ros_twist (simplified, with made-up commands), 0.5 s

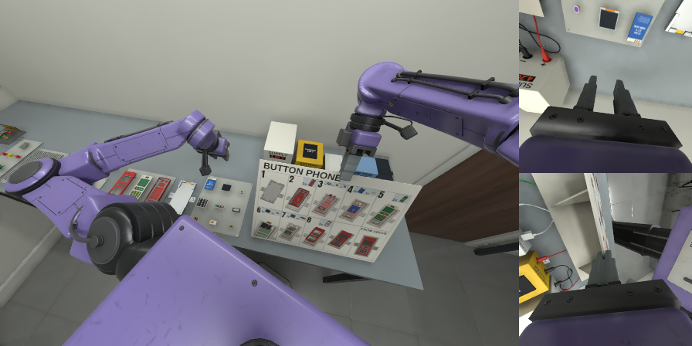R 445 -19 268, -46 -16 -87, -81 -31 49, 2. L 378 374 163, 35 13 -93, -34 94 0, 33. Base. Head 32 56. Camera 109 40 652, 47 30 -83, 53 -85 0

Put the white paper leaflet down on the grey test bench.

right_twist: {linear: {x: 0.000, y: 0.001, z: -0.002}, angular: {x: 0.00, y: -0.01, z: 0.00}}
right_gripper: {position: 0.042}
left_twist: {linear: {x: 0.000, y: 0.000, z: 0.000}, angular: {x: 0.00, y: 0.00, z: 0.00}}
left_gripper: {position: 0.033}
cmd_vel: {linear: {x: 0.000, y: 0.000}, angular: {z: 0.000}}
head: {pan: 0.00, tilt: 0.00}
